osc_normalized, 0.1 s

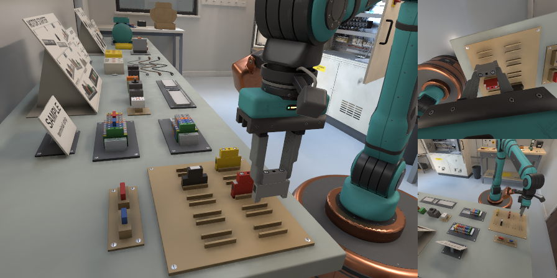R 719 209 97, 0 0 -100, 99 -16 0, 37. Camera 973 490 312, -42 -80 -42, -90 44 5

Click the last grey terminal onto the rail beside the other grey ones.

[-0.003, -0.153, 0.017, 0.000, 0.000, 0.000, 0.51]
